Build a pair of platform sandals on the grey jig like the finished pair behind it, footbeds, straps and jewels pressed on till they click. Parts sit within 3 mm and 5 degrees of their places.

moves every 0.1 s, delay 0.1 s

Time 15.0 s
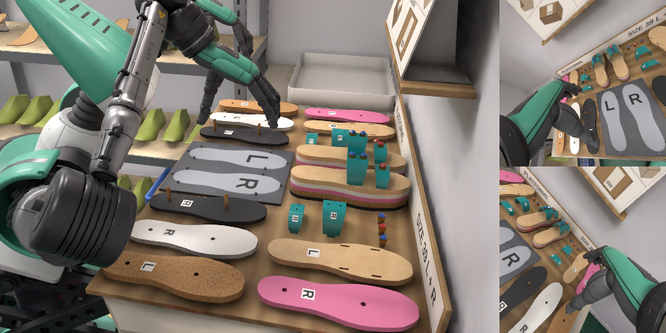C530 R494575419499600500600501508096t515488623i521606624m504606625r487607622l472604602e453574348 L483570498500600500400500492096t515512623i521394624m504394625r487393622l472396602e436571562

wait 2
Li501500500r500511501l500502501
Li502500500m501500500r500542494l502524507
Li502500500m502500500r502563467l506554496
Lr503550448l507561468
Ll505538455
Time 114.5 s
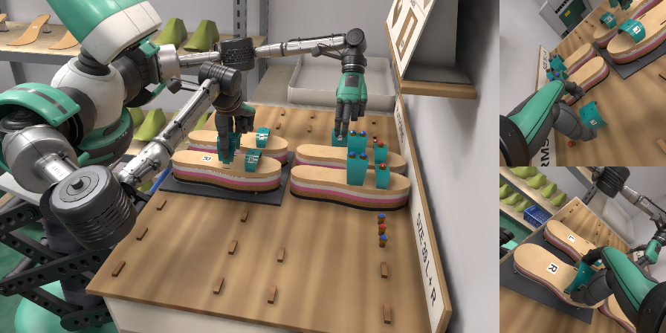C530 R488615470500600500522500598056t515511625i524582625m506582625r490543556l478542551e444591377 L561621514500600500520500598076t515499624i524408626m506407625r490460566l478461559e491587557

hold
R501502501500501501500 L500503500
R501505501500502501500 L500506500500501501500
R501506501500502501500 L500513500
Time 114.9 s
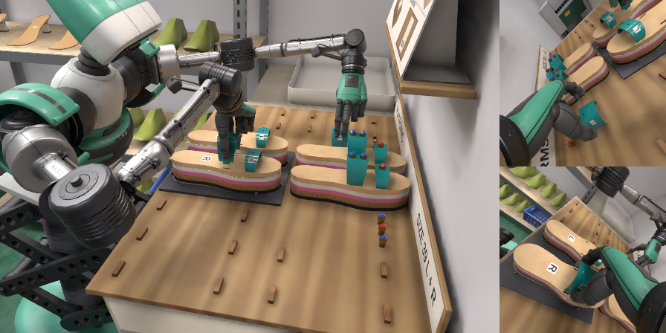C530 R488615470499600500522500597056t515511625i524582625m506582625r490543556l478542551e444590377 L561622514500600500520500598076t515499624i524408626m506407625r490460566l478461559e491587557

R500506500 L500518500500501500500
L500520501
Rt503531494 L500519500
L500515500
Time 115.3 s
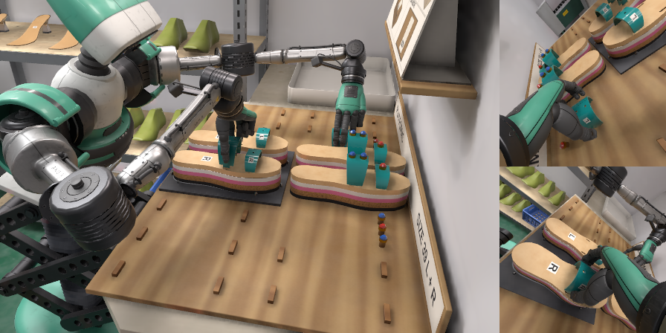C530 R488617470499600500524500597056t515511625i524582625m506582625r490543556l478542551e444591377 L561629514500600500521500598076t515499624i524408626m506407625r490460566l478461559e491591557

L499510500
hold
hold
hold
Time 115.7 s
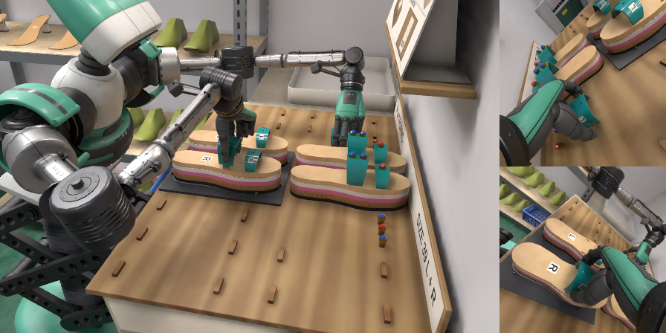C530 R488617470499600500524500597056t516511625i524582625m506582625r490543556l478542551e444591377 L561633514500600500521500598076t515499624i524408626m506407625r490460566l478461559e491593558

R500501500 Lt500495500i500505500m500506500
R500501500500499501500 L500500499t500489500i500510500m500511500
R500502500 Lt500489500i500511500m500512500
R500503500 Lt500489500i500511500m500512500
R499504500 Lt500501500i500499500m501500500
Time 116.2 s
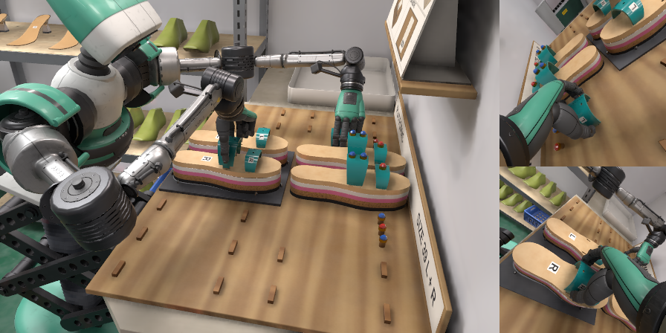C530 R488618470498600500523501597056t516511625i524582625m506582625r490543556l478542551e444592377 L561633514500600500521500598060t515491625i524416626m506416625r490460566l478461559e491593558

R499504500 Lt501489500i499503500m500504499r500500499l501500499
Lt501476497i499508499m500508498r500500497l501500497
R500501500 Lt502469495i499513499m499513497
Lt501472495m499514497r500500497l501500497
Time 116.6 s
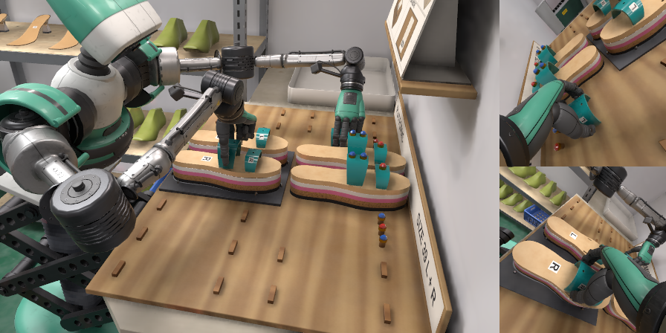C530 R488619470498600500523500597056t516511625i524582625m506582625r490543556l478542551e444592377 L561633514500600500521500598058t515490625i524417626m506417625r490460564l479461558e491593558

Lt502471494i499516498m500516496r500500497l500500498
Ll500500498
Lr500500497l500500498
hold
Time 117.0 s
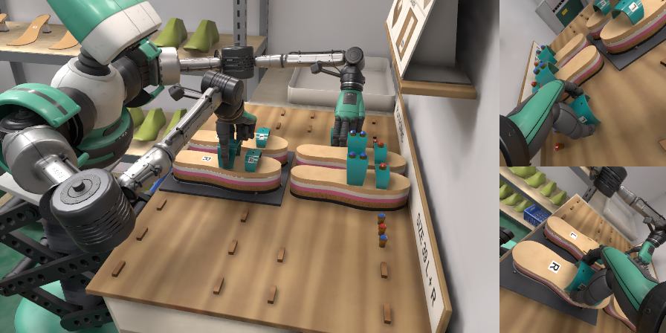C530 R488619470498600500523500597056t516511625i524582625m506582625r490543556l478542551e444592377 L561633514500600500521500598057t515489624i524418626m507417625r490460560l479460554e491593558

R500503500 Lr500499497l500499498
R500505500
R500508500
R500510500 Lr500499499l500499499
R500512500
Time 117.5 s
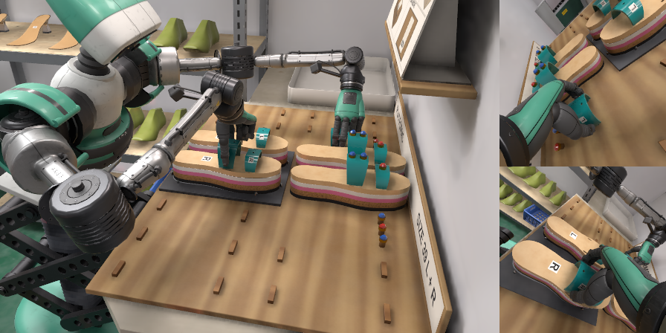C530 R488620470498600500523500597056t516510625i524582625m506582625r490543556l478542551e444592377 L561632514500600500521500598057t515489624i524418626m507417625r490459557l478459552e491593557

R500514500
L501501500r499499499l500499499
hold
hold
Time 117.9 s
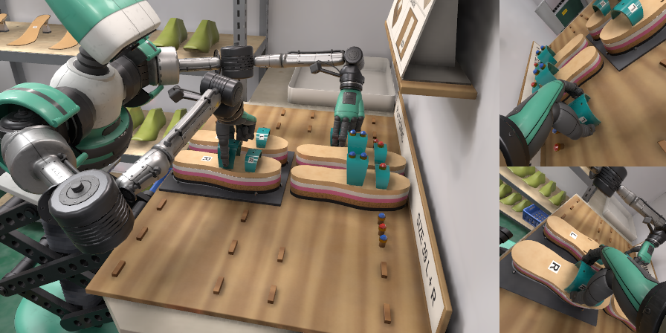C530 R488620470499600501523500597056t516510624i524581625m506581625r490543556l478542551e444593377 L561633514500600500521500598057t515489624i524418626m507417625r490458557l478458551e491593557

hold
R500514499
R500516499
hold
hold
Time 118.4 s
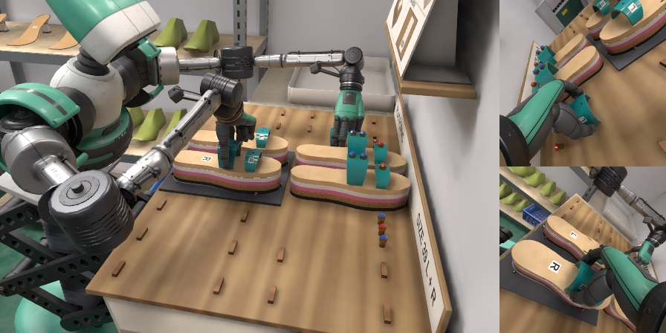C530 R488620470499600501523500597056t516510624i524581625m506581625r490543556l478542551e444593377 L561633514500600500521500598057t515489624i524418625m507418625r490458556l478458551e491593558

hold
R500511499t500516499i500492500m500493499 L501494500
R500507499t500501500i500500501m500499500 L501487500
R500503499t500499500i500501500m500501500 L497479499
R499498500t500499500i500501500m500501500 L492473497
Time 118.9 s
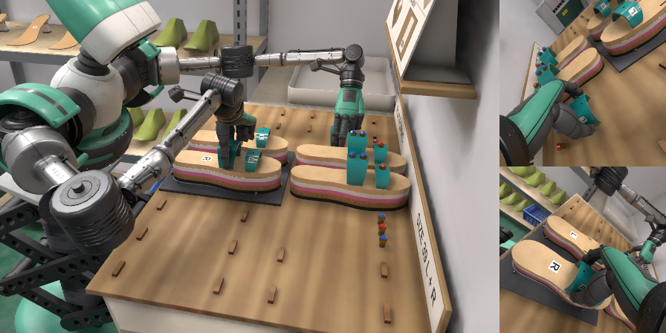C530 R488620470498600500523500597058t516509624i524582626m506582625r490543556l478542551e444593377 L561630514500600500521500598057t515489624i524418625m507418625r490458556l478458551e491592558

R499490500t500498500i500501499m500501500 L485471497e494488518
R499483500t500498500i500502500m500502500 L480475496
R500470499t500496500i500505500m500505500r500500503l501498502 L476479495
R502459498t499504500i500497500m500498500r500498510l501497509e504482504 L474483494
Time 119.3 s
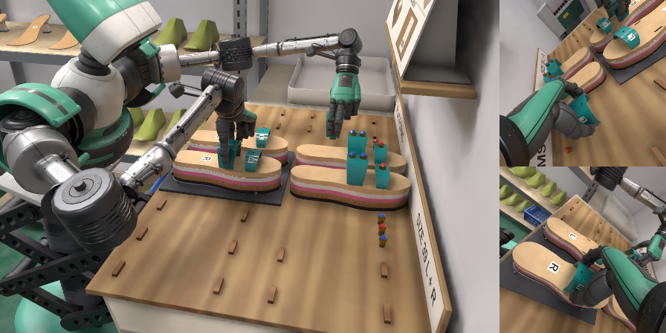C530 R488617470498600500523501597063t516506624i524584625m507584625r490543556l478542551e445591377 L555619513500600500521500598057t515489624i524418625m507418625r490458556l478458551e489588564

R510453494t499511500i500489500m500490501e505478506 L472486494
R518455490501502500500t499513500i500488500m500488500 L471488494
R523468486501509500500t500512500i500488500m500488500 L470489494499499501500
R527483483500516499500t500510500i500495500m500495500 L470491494
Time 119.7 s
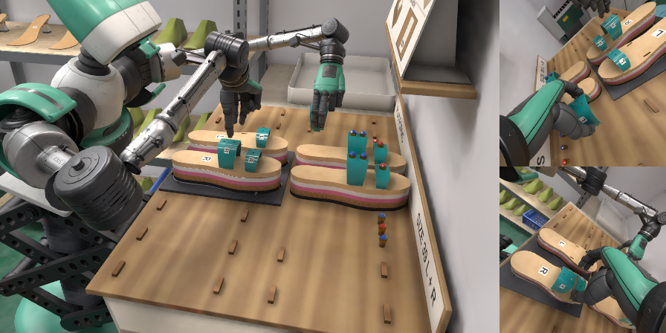C530 R492599468498600501524500597047t515514624i524576625m507577625r490541566l479539559e447584380 L544613510500600500521500598057t515489624i524418625m507418625r490458556l478458551e484588574

R532495479500519499500t500508500i500495500m500495500 L470492493e490497517
R537503476500519499500t500503500m500497500 L470491493500500500500
R541508474500519499500t500499500i500499500m500499500e497498498 L470491494
R543511474500519499500t501506498i499496499m500496499r500500499l500500499 L470491494
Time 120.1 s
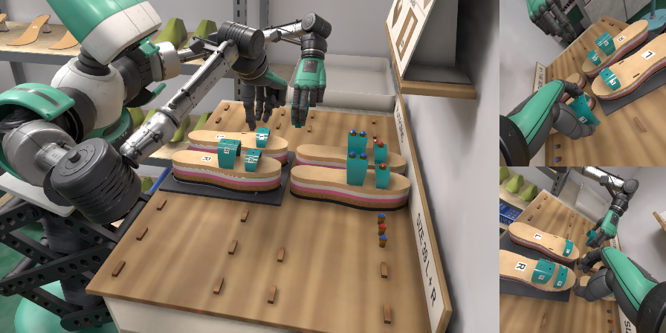C530 R506595459499600501547499588030t515524624i524569625m506570625r490541566l479539560e446582380 L531609507500600500520500598057t515489624i524418625m507418625r490458556l478458551e480587582

R543512473500520498500t500502500i500499500m500499500r500499500l500499500 L470491494
R543514473500520498500t500505499i500497499m500498499l500500499 L470492493500499501500
R544513473500519498500t501509498i500495499m500496499r500500497l501500498 L470491493
R544513474500519498500t500498501i500501501m500501501r500500501l501500500 L470492493
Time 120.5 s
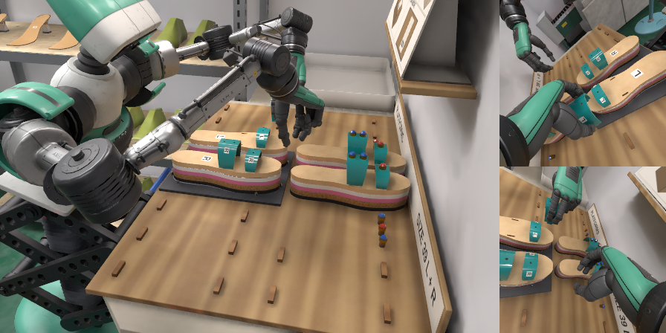C530 R524600448501600502570498571025t515527624i524567625m506567625r490540566l478539559e447582380 L518605505500600500520500598057t515489624i524418625m507418625r490458556l478458551e476587587

R544513473500519498500i500503501m500502501r500500501e509499509 L469494494
R544513473500519498500e510498511 L469496494
R543512474500520498500e512499514 L469501494
R541513475500520498500e514500516 L471507494
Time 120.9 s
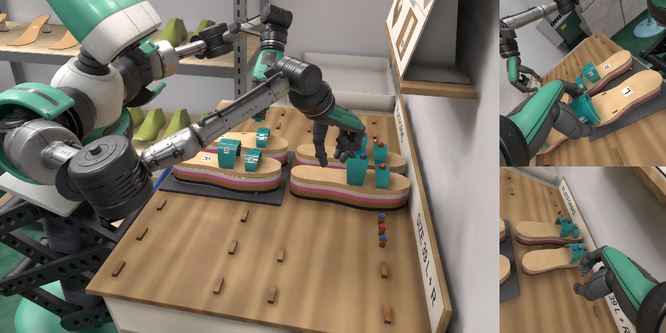C530 R543605437502600502587497549027t515526625i524568625m507568625r490540566l479539559e451582384 L505603502500600500519500598057t515489624i524418625m507418625r490458556l478458551e473586590

R537516478500519498500e513501516 L476516495
R533518480500518498500 L483523497
R527519484500515499500 L491521498
R521522488500510499500 L497517500
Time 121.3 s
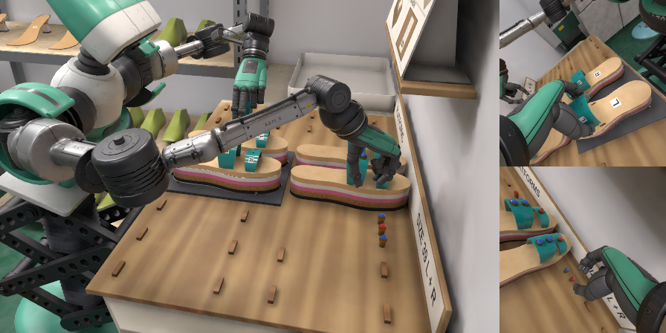C530 R559611427504600501597495523028t515525625i524568625m507568625r490540566l479539559e456582391 L495609500500600500519500598057t515489624i524418625m507418625r490458556l478458551e469588594

R517526491 L500509500
R513529493 L500503500
R507525496
R502518499
